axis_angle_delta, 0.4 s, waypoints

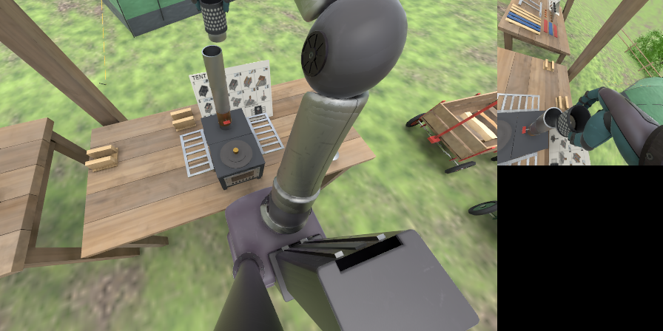R 529 47 613, 0 0 -100, 56 83 0, 50, tips 15 14 124, 24 79 125, 6 80 125, -10 43 56, -22 42 51. Base. Camera 0 134 802, 41 -14 -90, -32 -95 0

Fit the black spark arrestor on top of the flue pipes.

position: -1.8 2.8 0.1; rotation: 0.02 0.04 1.00 4.1; gripper: 3.5; thumb: 0.2 2.9 -0.6; index: -0.1 -1.6 -0.2; middle: 0.1 -1.5 -0.3; ring: 0.0 0.0 0.0; little: 0.0 0.0 0.0
